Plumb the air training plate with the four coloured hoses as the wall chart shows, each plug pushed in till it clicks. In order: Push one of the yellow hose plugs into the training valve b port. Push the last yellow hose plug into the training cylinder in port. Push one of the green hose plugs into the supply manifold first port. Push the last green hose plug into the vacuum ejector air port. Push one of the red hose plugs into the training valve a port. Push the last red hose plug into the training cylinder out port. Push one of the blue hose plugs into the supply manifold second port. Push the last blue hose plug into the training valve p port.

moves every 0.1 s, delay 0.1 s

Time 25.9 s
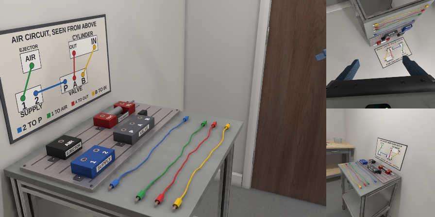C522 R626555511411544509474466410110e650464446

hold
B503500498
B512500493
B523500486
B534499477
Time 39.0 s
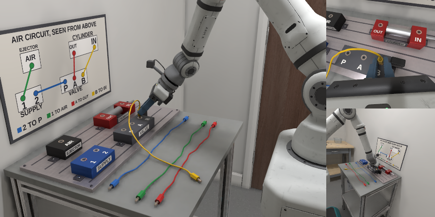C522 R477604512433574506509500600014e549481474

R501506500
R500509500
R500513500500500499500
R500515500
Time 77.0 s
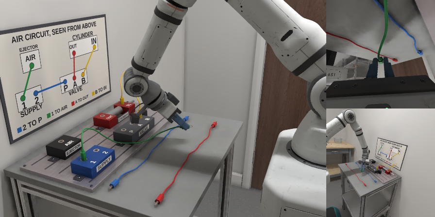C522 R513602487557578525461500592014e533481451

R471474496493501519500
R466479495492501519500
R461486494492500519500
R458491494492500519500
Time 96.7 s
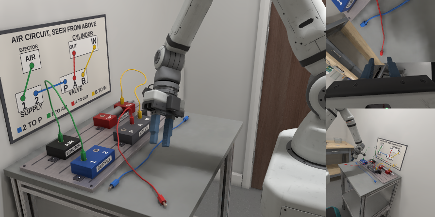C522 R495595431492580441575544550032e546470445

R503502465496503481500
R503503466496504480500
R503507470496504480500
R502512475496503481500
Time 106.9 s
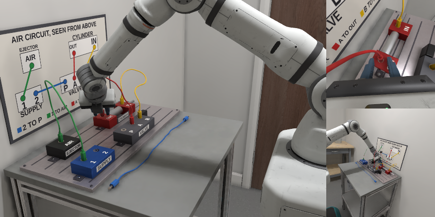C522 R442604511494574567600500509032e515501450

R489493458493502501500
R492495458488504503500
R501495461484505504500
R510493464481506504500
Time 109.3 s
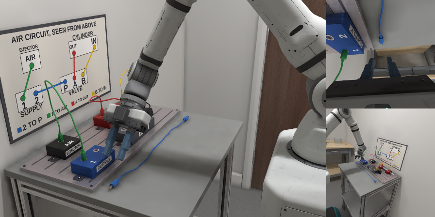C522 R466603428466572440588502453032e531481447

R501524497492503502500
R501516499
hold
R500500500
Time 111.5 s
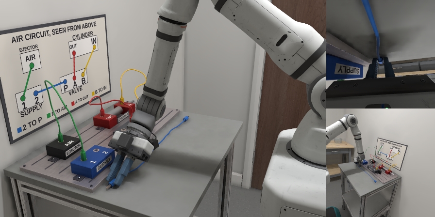C522 R465619427458566438583501444014e521493452

hold
hold
R501489496502499499500
R501476493504497500500
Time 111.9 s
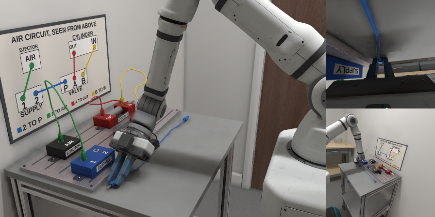C522 R465617427459567438583500445014e522492451

R501469492509494501500
R502472494513491501500
R501476495515490501500
R500478496516490501500
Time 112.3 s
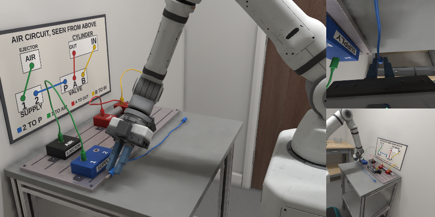C522 R466606424464576446589510455014e531480443

R500479496516490502500
R500479496516489502500
R501480497516489501500
R501480498516490501500
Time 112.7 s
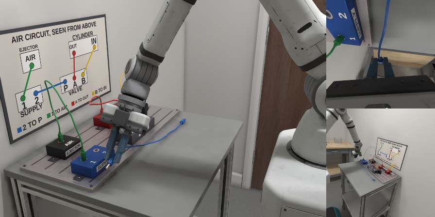C522 R466597422469586460594521473014e539472435

R501480498516490501500
R500480499516490502500
R500481501516489502500
R500484504516489501500
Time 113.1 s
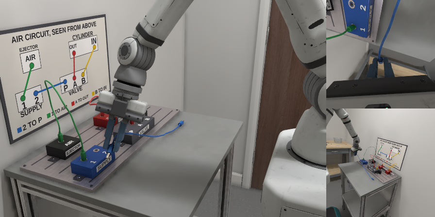C522 R466588422471593477596528492014e547467429

R499488508516490501500
R499491511516490502500
R499496514516490502500
R499499517516490501500
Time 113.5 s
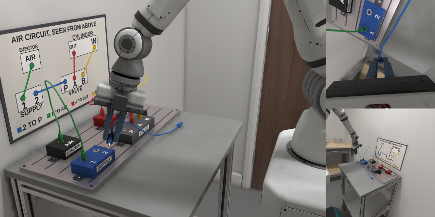C522 R465584426471596494595529513014e550465426

R498502520516490501500
R497503521516489502500
R497504520517489502500
R496504519517490502500
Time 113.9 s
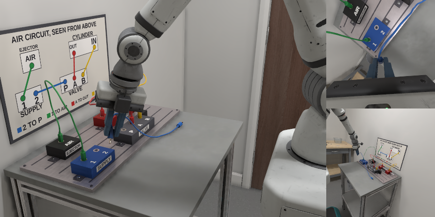C522 R464586434469594512591526534014e549466425

R494505518516490501500
R492507518516490501500
R491508517516489502500
R489508515516489502500
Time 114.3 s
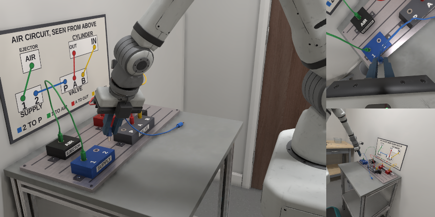C522 R461589441464589528584518551014e545468424

R488508514517489502500
R487508514517490502500
R486510514516490502500
R484511515514490502500
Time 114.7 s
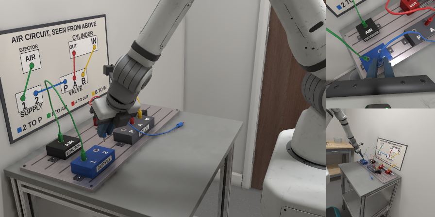C522 R456593447457580542575506566014e538472423

R483512516510493502500
R484512515506497501500
R490507510
hold
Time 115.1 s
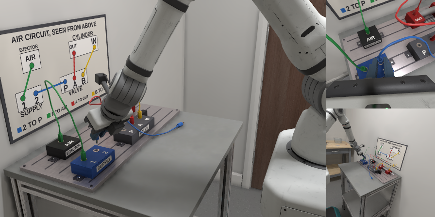C522 R450597453453575547571500571014e531478425

R500499500
R501499500500499500500
R500500500
hold
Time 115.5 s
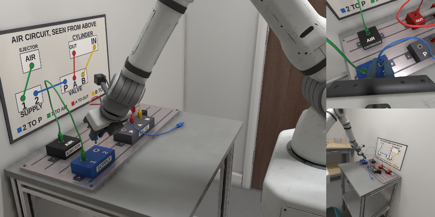C522 R450597453453575547570500571014e531477425

R500501500
R500507499
R499513499
R499514499
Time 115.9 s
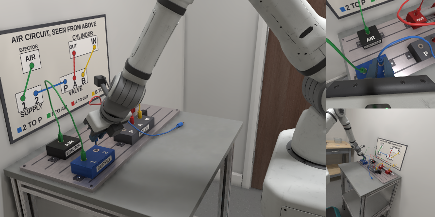C522 R450600453453575547570500571014e529479425

R500511499
R501509500
R501508500
R500506500
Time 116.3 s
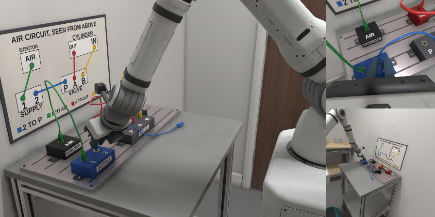C522 R450604453452574547570500571014e527481425

hold
R500503500
hold
R500502499
R500505500
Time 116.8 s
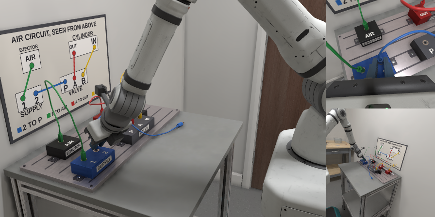C522 R450604453452574547570500571014e526482425

R500509500
R500512500
R500514500499500499500
R500514500
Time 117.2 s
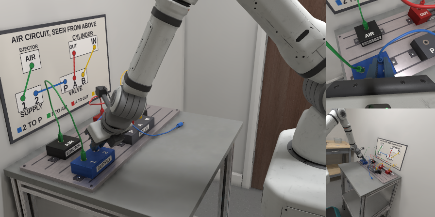C522 R450606453452574548570500571014e525483425

hold
R500504499
R501499499
R501498499
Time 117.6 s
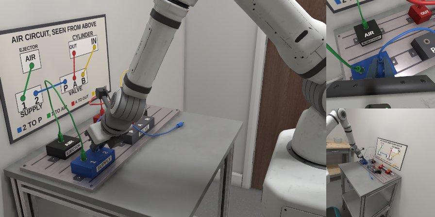C522 R449606453452574547570500571014e525483425

hold
hold
R501498499500500500518
hold
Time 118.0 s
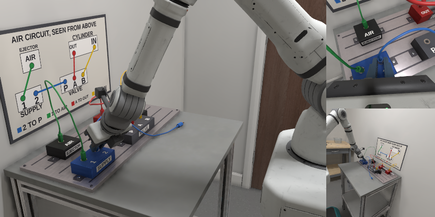C522 R449606453453575547570500571018e526483425

hold
R500500500
hold
hold
R507492494
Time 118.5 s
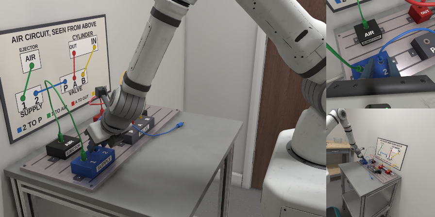C522 R450606452453575547570500571032e526482425

R513484488500499499500
R514473487501496495500
R511469492501492490500
R510473501502489486500
